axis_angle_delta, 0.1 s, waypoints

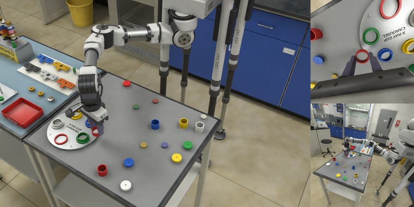R 813 -48 61, 0 1 -100, -18 -98 -1, 39. Base. Camera 1393 579 972, -62 -39 -69, -53 85 0

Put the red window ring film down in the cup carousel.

position: 6.3 -8.3 0.3; rotation: -0.82 0.46 -0.33 0.2; gripper: 3.6
base: 0.0 -0.1 0.0
